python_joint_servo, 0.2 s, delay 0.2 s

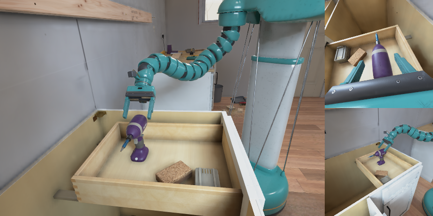R joints 36 19 -27 13 5 -27 -39, 859 -47 173, 57 53 -63, 68 -73 0, 85. Torso joints 593. Camera 1144 521 470, -53 -75 -40, -80 60 -5
arm.servo_j([0.622, 0.335, -0.463, 0.232, 0.083, -0.464, -0.684])
arm.gripper.move(0.085)
torso.move(0.593)

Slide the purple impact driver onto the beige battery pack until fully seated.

arm.servo_j([0.608, 0.362, -0.440, 0.176, 0.153, -0.402, -0.680])
